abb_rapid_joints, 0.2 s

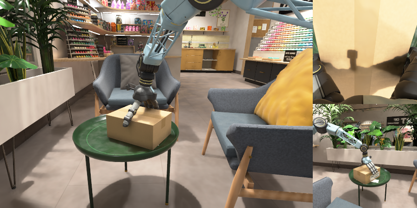R joints -3 66 -30 64 -140 -50 -138, 948 -168 484, 17 3 -98, 24 -97 2, 152, tips 0 -122 154, 30 118 160, 0 119 160, -30 120 159. Torso joints 163. Camera 321 437 815, 63 -73 -28, -75 -66 2
MoveAbsJ [-2.9,66.0,-29.7,64.1,-139.6,-49.9,-137.5], vmax, fine, tool0;
g_MoveTo 152.3;
Set_thumb [0.0,-121.6,153.9];
Set_index [30.3,118.5,160.2];
Set_middle [0.0,119.2,159.6];
Set_ring [-30.3,120.1,158.9];
Set_torso [162.8];

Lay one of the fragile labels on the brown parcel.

MoveAbsJ [-2.8,65.1,-29.4,64.9,-139.2,-50.0,-138.1], vmax, fine, tool0;
Set_thumb [0.0,-117.7,156.9];
Set_index [30.3,118.7,160.0];
Set_middle [0.0,118.7,160.0];
Set_ring [-30.3,116.1,161.9];
